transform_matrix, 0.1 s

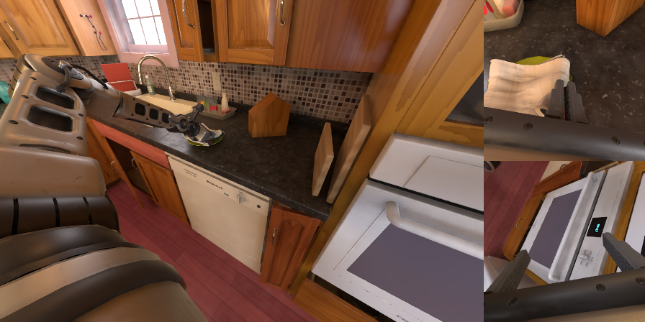R 341 -515 1230, 34 62 -71, 42 57 71, 110. L 542 586 981, 82 14 -56, -5 -95 -31, 5. Head 39 36. Camera 108 55 1320, 63 51 -59, 63 -78 0
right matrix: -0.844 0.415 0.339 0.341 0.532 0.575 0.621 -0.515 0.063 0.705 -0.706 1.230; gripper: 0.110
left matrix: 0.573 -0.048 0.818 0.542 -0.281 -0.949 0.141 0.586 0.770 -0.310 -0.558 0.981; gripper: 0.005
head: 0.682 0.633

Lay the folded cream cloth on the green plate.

right matrix: -0.844 0.415 0.339 0.342 0.532 0.575 0.621 -0.515 0.063 0.705 -0.706 1.230
left matrix: 0.572 -0.050 0.819 0.543 -0.282 -0.949 0.140 0.583 0.770 -0.311 -0.557 0.977; gripper: 0.004
head: 0.680 0.632
